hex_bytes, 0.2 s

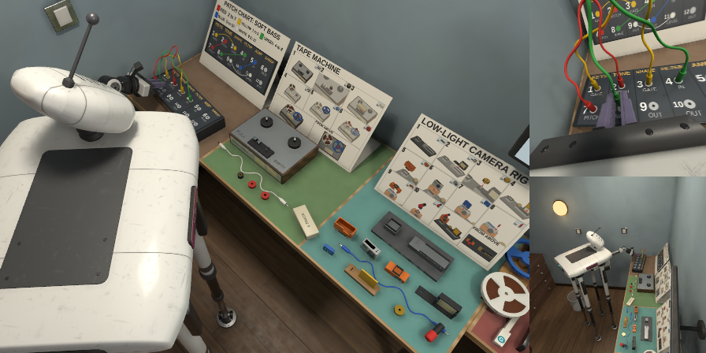R -427 1034 1192, 60 50 63, 72 0 -69, 10. Base. Camera 1129, -1 82 58, 100 1 0

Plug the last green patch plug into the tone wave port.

7BF80382D800800800FF8800800800
